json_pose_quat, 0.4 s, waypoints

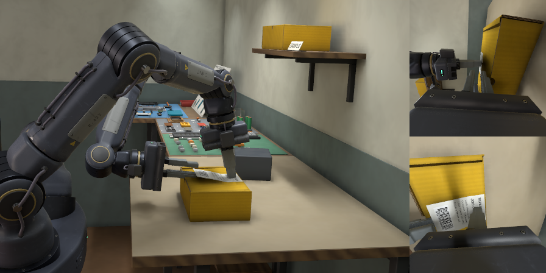R 533 23 84, 22 0 -98, 98 0 22, 0. L 436 20 94, 99 1 -11, -11 0 -99, 14. Base. Camera 288 -1143 404, 15 97 -19, 99 -14 3
{"right": {"position": [0.533, 0.023, 0.084], "rotation": [0.077, 0.704, 0.702, 0.076], "gripper": 0.000}, "left": {"position": [0.436, 0.020, 0.094], "rotation": [0.475, -0.528, 0.524, -0.471], "gripper": 0.014}, "base": [0.000, 0.000, 0.000]}

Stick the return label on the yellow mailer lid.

{"right": {"position": [0.533, 0.023, 0.079], "rotation": [0.077, 0.704, 0.702, 0.074]}, "left": {"position": [0.436, 0.020, 0.093], "rotation": [0.474, -0.528, 0.525, -0.470]}}
